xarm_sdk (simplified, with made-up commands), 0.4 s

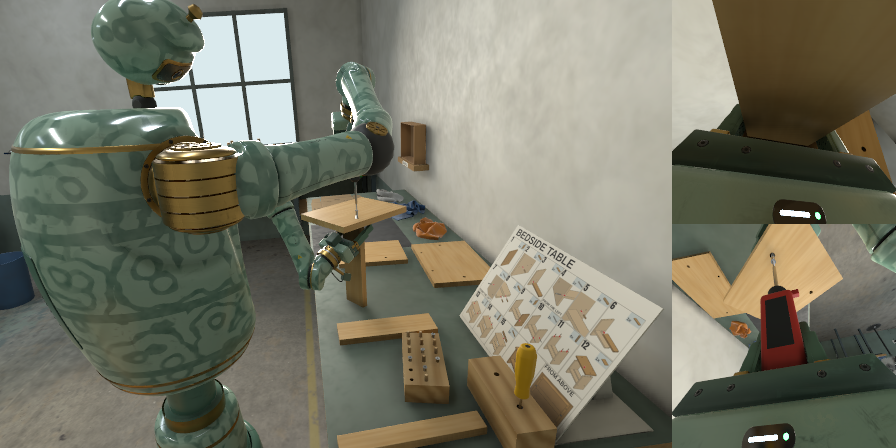R 544 104 1287, 24 42 -88, -87 49 0, 42. L 560 115 1069, 88 8 47, -8 100 -1, 76. Base. Camera -90 -726 1443, 53 78 -32, 81 -58 -7
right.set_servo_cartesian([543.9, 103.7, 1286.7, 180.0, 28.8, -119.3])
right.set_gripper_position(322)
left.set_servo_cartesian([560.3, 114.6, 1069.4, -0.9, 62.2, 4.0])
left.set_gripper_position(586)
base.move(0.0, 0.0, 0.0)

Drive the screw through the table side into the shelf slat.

right.set_servo_cartesian([545.1, 104.5, 1281.2, 180.4, 29.4, -119.6])
right.set_gripper_position(242)
left.set_servo_cartesian([559.9, 115.2, 1068.9, 0.0, 61.8, 5.3])
left.set_gripper_position(506)
base.move(0.0, -0.1, 0.0)
